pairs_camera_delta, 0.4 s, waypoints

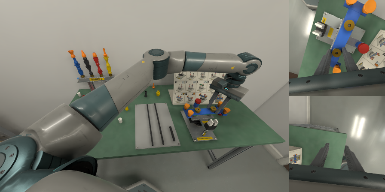R 785 43 464, 0 74 67, 8 67 -74, 52. L 385 69 556, 1 74 67, -59 -54 60, 37. Base. Head 26 42. Camera 579, 0 -74 -67

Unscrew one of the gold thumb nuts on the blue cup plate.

R: position x=+1 y=+0 z=+0 rotation rx=+0.1 ry=+0.1 rz=-0.2 | L: position x=+0 y=+0 z=+0 rotation rx=+0.1 ry=+23.1 rz=+21.0 grip=-17 | base forward=+0 left=+0 turn_left=-0.1
